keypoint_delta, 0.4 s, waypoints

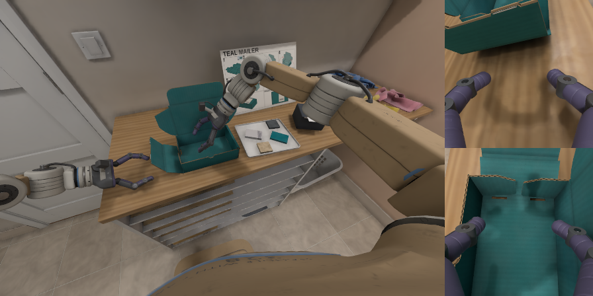R -90 399 385, -64 74 -21, -32 -1 95, 74, tips 0 -46 146, 0 45 147. L -269 448 291, 76 45 47, 38 28 -88, 63, tips 0 40 146, 0 -39 147. Base. Camera 485, 0 76 65, 100 0 0

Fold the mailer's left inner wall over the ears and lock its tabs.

R509563505500500503503501495t500500500i500500500 L530504512498497506496505498t500500500i500500500 B500500500
